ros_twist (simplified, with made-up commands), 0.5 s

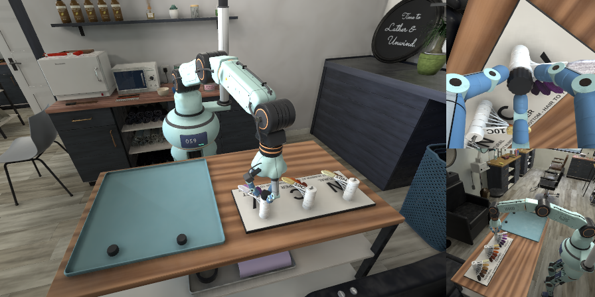R 667 170 110, 0 0 -100, -100 -4 0, 33, tips 0 -23 147, 22 13 147, -21 12 147. Base. Camera 1097 -42 567, -83 16 -53, 22 98 -3

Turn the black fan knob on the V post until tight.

twist: {linear: {x: 0.000, y: 0.000, z: 0.000}, angular: {x: 0.00, y: 0.00, z: 0.00}}
gripper: {position: 0.011}
thumb: {thumb_x: 0.000, thumb_y: 0.006, thumb_z: -0.003}
index: {index_x: -0.010, index_y: -0.006, index_z: -0.004}
middle: {middle_x: 0.009, middle_y: -0.005, middle_z: -0.003}
cmd_vel: {linear: {x: 0.000, y: 0.000}, angular: {z: 0.000}}
